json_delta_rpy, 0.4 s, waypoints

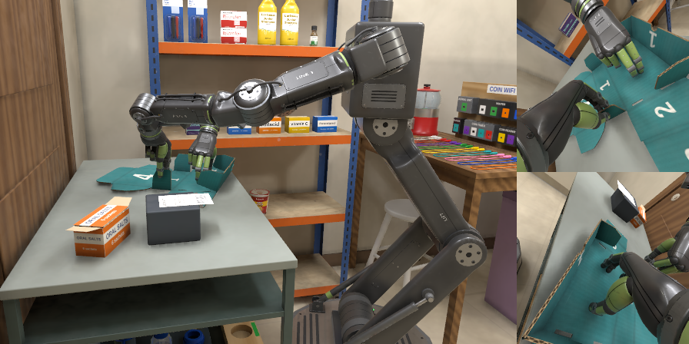R 519 -8 17, 9 0 -100, 2 100 1, 77, tips 14 2 124, 24 96 125, 6 92 125, -10 40 65, -22 40 59. L 623 107 55, 7 1 -100, -4 100 0, 0, tips 15 -40 125, 25 -53 126, 6 -54 125, -10 -40 61, -21 -40 55. Base. Camera 215 1235 372, 10 -96 -26, -99 -11 2

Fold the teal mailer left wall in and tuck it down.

{"right": {"position": {"x": -1.2, "y": -6.3, "z": -20.9}, "rotation": {"roll": -0.2, "pitch": 0.4, "yaw": -0.1}, "grip": 0.79, "thumb": {"thumb_x": 0.9, "thumb_y": 0.1, "thumb_z": 1.0}, "index": {"index_x": -0.8, "index_y": -2.6, "index_z": 0.6}, "middle": {"middle_x": 0.0, "middle_y": 0.0, "middle_z": 0.5}, "ring": {"ring_x": -0.1, "ring_y": 0.5, "ring_z": -0.4}, "little": {"little_x": 0.3, "little_y": 0.0, "little_z": -0.3}}, "left": {"position": {"x": -31.9, "y": 1.7, "z": 9.6}, "rotation": {"roll": -0.2, "pitch": -3.5, "yaw": -0.4}, "thumb": {"thumb_x": 1.1, "thumb_y": -12.9, "thumb_z": -4.5}, "index": {"index_x": -2.3, "index_y": 7.7, "index_z": -3.0}, "middle": {"middle_x": -0.2, "middle_y": 4.6, "middle_z": -2.0}, "ring": {"ring_x": 0.0, "ring_y": -1.0, "ring_z": -3.8}, "little": {"little_x": -0.1, "little_y": 0.0, "little_z": -2.6}}}
